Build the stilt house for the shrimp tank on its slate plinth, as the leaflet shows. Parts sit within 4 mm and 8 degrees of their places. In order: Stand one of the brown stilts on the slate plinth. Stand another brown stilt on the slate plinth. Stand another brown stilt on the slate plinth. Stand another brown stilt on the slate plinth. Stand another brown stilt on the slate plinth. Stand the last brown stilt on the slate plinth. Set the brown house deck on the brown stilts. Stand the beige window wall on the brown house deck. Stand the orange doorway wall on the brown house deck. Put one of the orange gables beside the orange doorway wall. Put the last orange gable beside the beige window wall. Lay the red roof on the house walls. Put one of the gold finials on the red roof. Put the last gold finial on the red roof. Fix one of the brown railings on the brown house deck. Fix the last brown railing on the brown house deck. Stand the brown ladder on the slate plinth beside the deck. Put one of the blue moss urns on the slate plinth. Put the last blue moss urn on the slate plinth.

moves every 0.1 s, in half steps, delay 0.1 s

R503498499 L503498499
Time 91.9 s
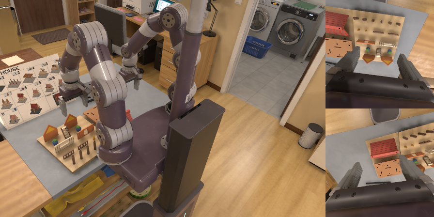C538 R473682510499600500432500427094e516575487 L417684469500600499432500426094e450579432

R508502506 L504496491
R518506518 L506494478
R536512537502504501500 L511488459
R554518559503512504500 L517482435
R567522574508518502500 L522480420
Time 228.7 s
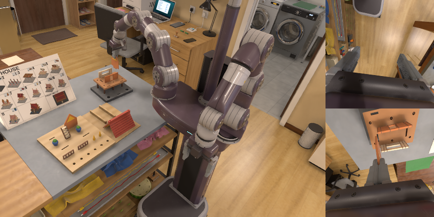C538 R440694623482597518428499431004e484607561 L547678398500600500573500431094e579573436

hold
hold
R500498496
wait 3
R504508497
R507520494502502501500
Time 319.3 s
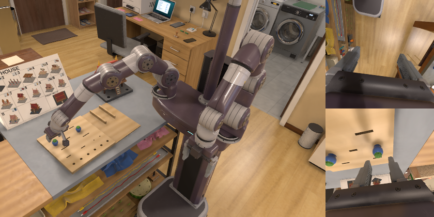C538 R384732471461587531436499423043e456639477 L547678397500600500573500431094e580574437

hold
R503496504
hold
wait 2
R502508501
R504520502
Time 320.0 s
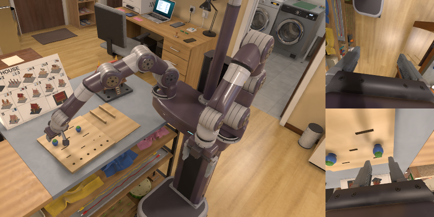C538 R384732472461587531436499423043e456639477 L547678397500600500573500431094e580574437

R503532499
R503540499
R503532499
R504522502
R502508501
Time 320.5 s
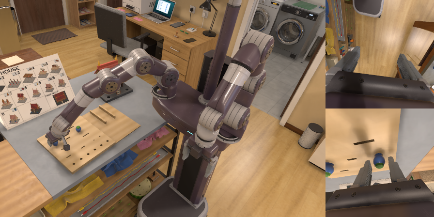C538 R384741472461587531436500423043e455647477 L547678397500600500573500431094e580574437

hold
hold
hold
R502498501500500500460
R502498501500500500460
R502498501500500500460
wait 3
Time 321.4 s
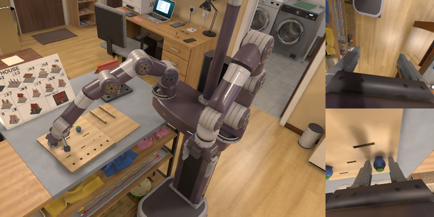C538 R384742472461587531436500423043e454647477 L547678397500600500573500431094e580574437

R502496501500500500469
hold
R502494501
R503488499502500501500
R503480499
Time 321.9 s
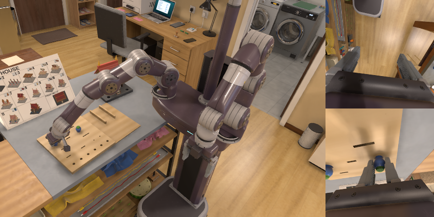C538 R384741472461587532436500423028e455646477 L547678397500600500573500431094e580574437

R502472501
R504468502
R504464502
R502454501
R502438501
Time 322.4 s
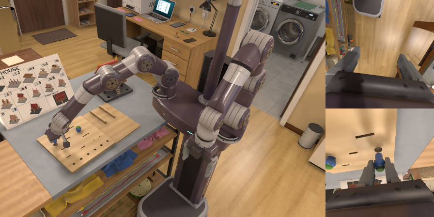C538 R385732472461586532437500423028e456639477 L547678397500600500573500431094e580574437

R502420501
R502404501
R502392501
R504388502
R500390509
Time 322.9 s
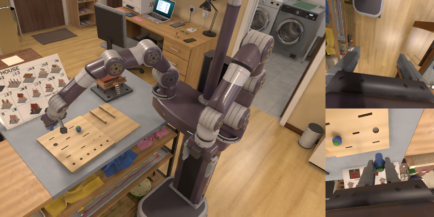C538 R385707472461586532437500423028e460621479 L547678397500600500573500431094e580574437

R496392522
R491410547
R484434572
R478458593500498500500
R475480603
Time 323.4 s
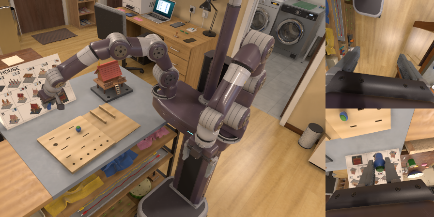C538 R381686486461587531437500422028e463607489 L547678397500600500573500431094e580574437

R474494605502498501500
R476498606502498501500
R481498606500498500500
R484496608500498500500
R489496608502498501500
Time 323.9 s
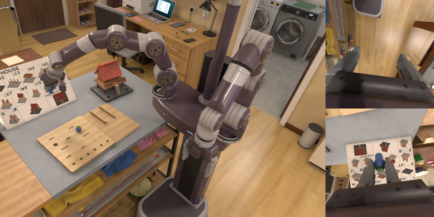C538 R374685515461587530439500421028e460606503 L547678397500600500573500431094e580574437

R495498608502498501500
R502498607500498500500
R508496608500498500500
R518496606502498501500
R526498603502498501500
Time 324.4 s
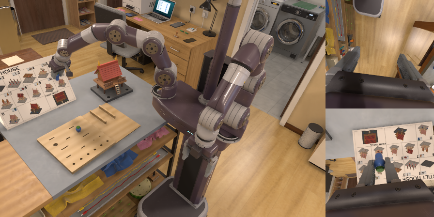C538 R374686542460587530441500420028e460606515 L547678398500600500573500431094e580574437

R537496599500498500500
R547496597500498500500
R556496593500498500500
R564496588500496500500
R573498579
